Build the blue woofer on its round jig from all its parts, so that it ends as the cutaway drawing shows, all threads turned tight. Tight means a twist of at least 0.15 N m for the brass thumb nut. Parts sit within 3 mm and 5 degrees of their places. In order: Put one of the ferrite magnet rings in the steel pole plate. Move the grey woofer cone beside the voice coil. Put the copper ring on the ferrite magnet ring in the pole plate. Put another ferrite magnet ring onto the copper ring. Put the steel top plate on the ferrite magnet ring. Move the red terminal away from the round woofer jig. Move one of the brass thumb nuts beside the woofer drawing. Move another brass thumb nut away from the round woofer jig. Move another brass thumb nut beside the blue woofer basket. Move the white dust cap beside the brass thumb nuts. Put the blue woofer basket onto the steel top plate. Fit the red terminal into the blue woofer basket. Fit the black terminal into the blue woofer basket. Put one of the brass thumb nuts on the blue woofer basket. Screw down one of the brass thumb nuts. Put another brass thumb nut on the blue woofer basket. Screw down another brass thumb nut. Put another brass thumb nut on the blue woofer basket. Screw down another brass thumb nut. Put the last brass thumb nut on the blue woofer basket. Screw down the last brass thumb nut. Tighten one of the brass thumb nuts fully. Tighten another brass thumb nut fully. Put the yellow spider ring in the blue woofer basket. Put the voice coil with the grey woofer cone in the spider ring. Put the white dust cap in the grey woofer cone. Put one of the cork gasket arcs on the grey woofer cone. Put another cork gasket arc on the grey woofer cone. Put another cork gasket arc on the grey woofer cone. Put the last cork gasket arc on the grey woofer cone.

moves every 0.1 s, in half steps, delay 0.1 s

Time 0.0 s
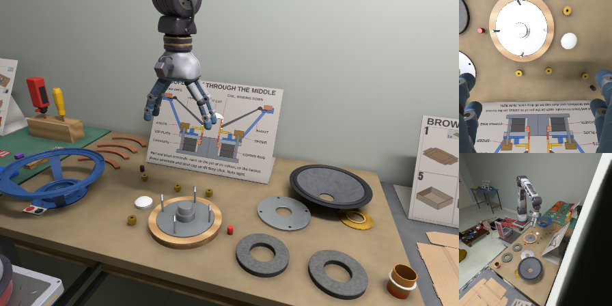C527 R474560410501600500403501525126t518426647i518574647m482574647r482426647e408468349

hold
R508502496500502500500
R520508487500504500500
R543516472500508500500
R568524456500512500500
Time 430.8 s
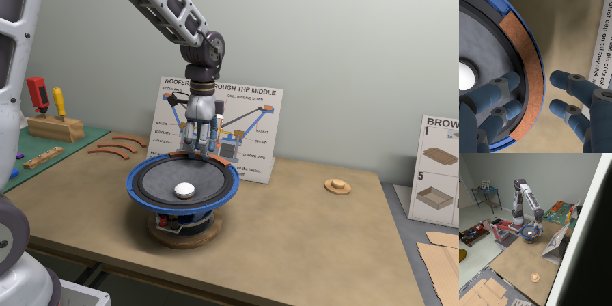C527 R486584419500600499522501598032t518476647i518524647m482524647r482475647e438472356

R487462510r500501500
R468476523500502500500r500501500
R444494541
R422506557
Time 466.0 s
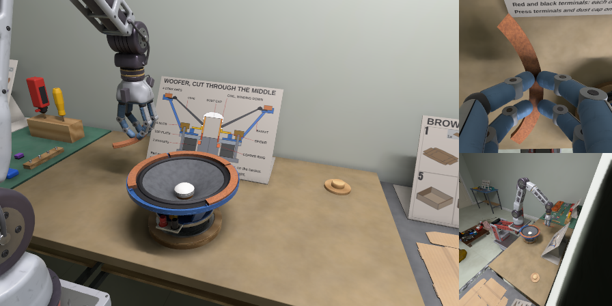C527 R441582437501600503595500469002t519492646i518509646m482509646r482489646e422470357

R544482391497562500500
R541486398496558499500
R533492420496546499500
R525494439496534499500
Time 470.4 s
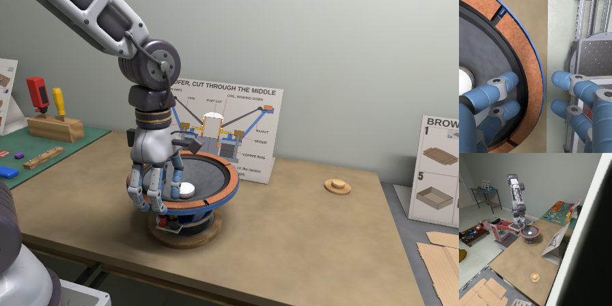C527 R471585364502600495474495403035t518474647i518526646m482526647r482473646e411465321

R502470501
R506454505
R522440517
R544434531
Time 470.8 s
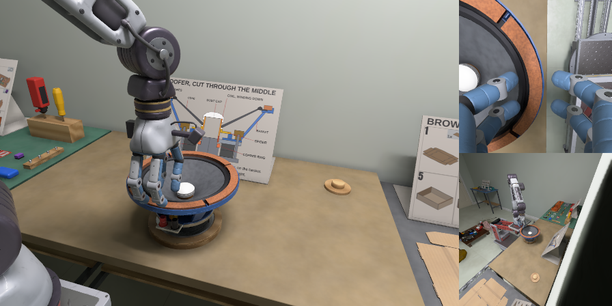C527 R471579364502600495474496403036t518474647i518526646m482526647r482473647e408465319

R560428543
R568424549
R570426550
R565432543
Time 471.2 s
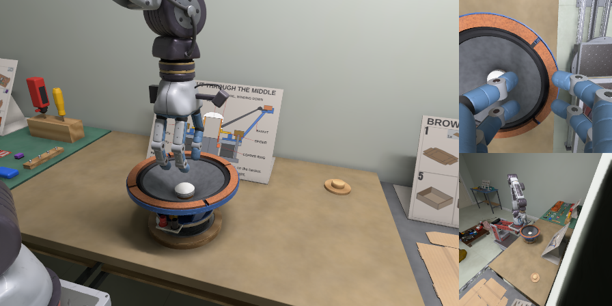C527 R482564372502600495474496403036t518474647i518526646m482526647r482473647e412465322

R548450533
R532468521
R514486511
hold
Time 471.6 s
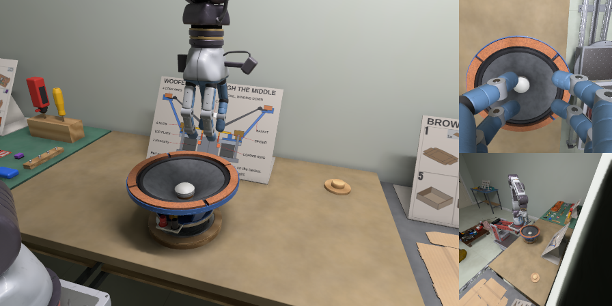C527 R492553380502600495474495403036t518474647i518526646m482526647r482473647e419465328

R500500500
hold
hold
hold
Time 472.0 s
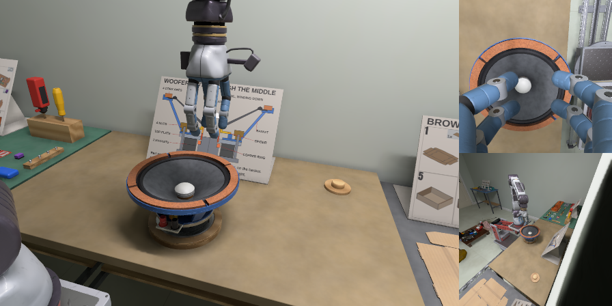C527 R493553380502600495474496403036t518474647i518526646m482526647r482473647e420465328

hold
hold
hold
hold
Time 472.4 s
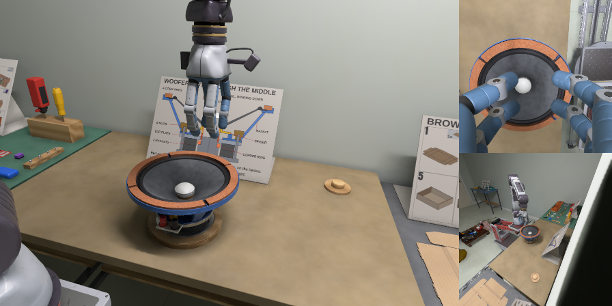C527 R493553380502600495474496403036t518474647i518526646m482526647r482473647e420465328

done
